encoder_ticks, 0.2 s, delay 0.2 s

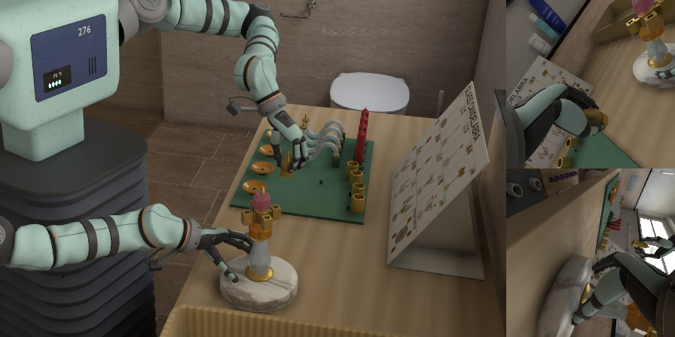R joints 40 29 -68 94 4 -28 -4, 467 35 37, 80 13 -59, -11 99 7, 79, tips 4 -6 103, 14 86 105, 3 84 106. L joints 42 71 -50 128 62 -83 91, 437 243 160, 0 0 -100, -100 4 0, 19, tips 13 -23 104, 20 -53 105, 5 -55 105. Torso joints 290. Base. Camera 1036 -834 818, -47 74 -48, 84 55 2
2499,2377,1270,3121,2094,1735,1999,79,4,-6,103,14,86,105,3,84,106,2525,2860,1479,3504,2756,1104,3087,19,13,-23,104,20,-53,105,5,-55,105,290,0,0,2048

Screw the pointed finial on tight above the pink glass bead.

2504,2375,1264,3103,2095,1751,1997,78,13,-6,105,18,85,105,3,84,105,2709,2712,1432,3439,2878,934,3180,4,14,-40,99,18,-44,102,5,-45,102,289,0,0,2048
